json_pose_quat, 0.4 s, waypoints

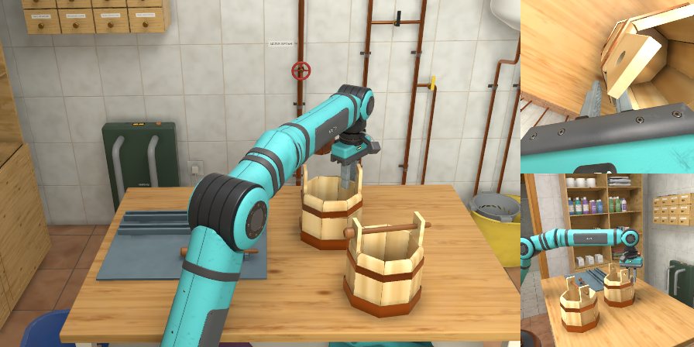R 830 -397 129, 0 0 -100, -76 65 0, 21. Camera -487 -275 829, 89 8 -46, 8 -100 -2
{"arm": {"position": [0.830, -0.397, 0.129], "rotation": [0.000, -0.416, 0.909, -0.001], "gripper": 0.021}}

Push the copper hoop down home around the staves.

{"arm": {"position": [0.829, -0.397, 0.144]}}
